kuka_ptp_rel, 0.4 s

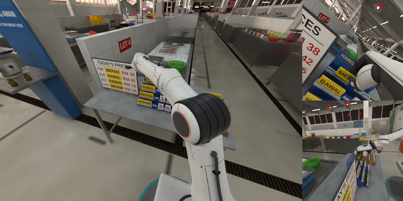R joints -44 27 71 -68 58 50, 711 427 231, 33 -6 -94, 94 2 33, 3, tips 21 55 176, 34 80 178, 9 80 177, -14 61 79, -31 60 72. Torso joints 351. Base. Head 20 42. Camera 20 187 637, 70 26 -67, 34 -94 0

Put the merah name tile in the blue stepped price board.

PTP_REL {A1 -0.89, A2 6.57, A3 -8.24, A4 -0.97, A5 1.84, A6 -0.96}
GRIP(0.0)
